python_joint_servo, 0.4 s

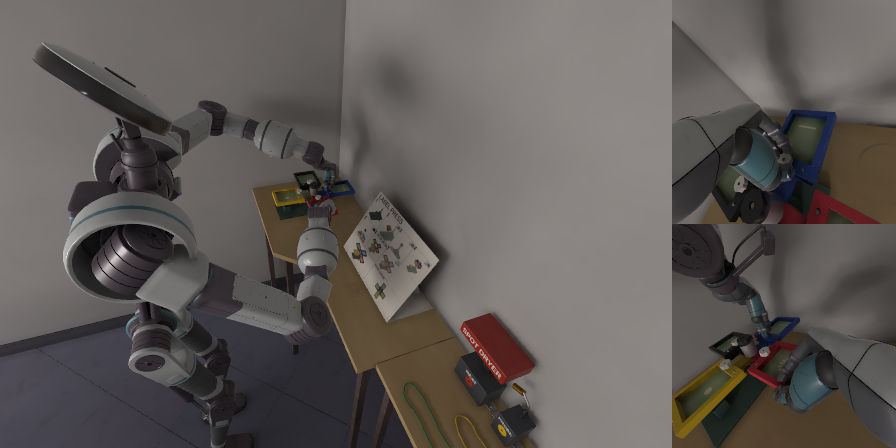R joints 55 8 -69 89 38 -41 69, 592 364 94, -24 70 -67, 94 33 0, 1, tips 24 42 153, 27 70 155, 9 56 78. L joints 88 66 -97 95 44 -68 89, 713 527 114, 0 1 -100, -70 -72 -1, 14, tips 22 -40 153, 34 -75 155, 8 -74 154. Torso joints 555. Base. Camera 200 -827 1019, 30 72 -62, 93 -36 3
right.servo_j([0.953, 0.139, -1.207, 1.557, 0.658, -0.718, 1.210])
right.gripper.move(0.001)
right.move_thumb(0.024, 0.042, 0.153)
right.move_index(0.027, 0.070, 0.155)
right.move_middle(0.009, 0.056, 0.078)
left.servo_j([1.541, 1.160, -1.691, 1.657, 0.773, -1.186, 1.553])
left.gripper.move(0.014)
left.move_thumb(0.022, -0.040, 0.153)
left.move_index(0.034, -0.075, 0.155)
left.move_middle(0.008, -0.074, 0.154)
torso.move(0.555)
base.move(0.000, 0.000, 0.000)

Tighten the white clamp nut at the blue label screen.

right.servo_j([0.958, 0.137, -1.212, 1.549, 0.673, -0.711, 1.198])
right.gripper.move(0.000)
right.move_thumb(0.024, 0.071, 0.141)
right.move_index(0.029, 0.043, 0.142)
right.move_middle(0.009, 0.055, 0.079)
left.servo_j([1.542, 1.205, -1.701, 1.663, 0.800, -1.004, 1.325])
left.gripper.move(0.000)
left.move_thumb(0.025, -0.069, 0.142)
left.move_index(0.031, -0.061, 0.150)
left.move_middle(0.008, -0.063, 0.149)
base.move(0.000, 0.000, 0.001)
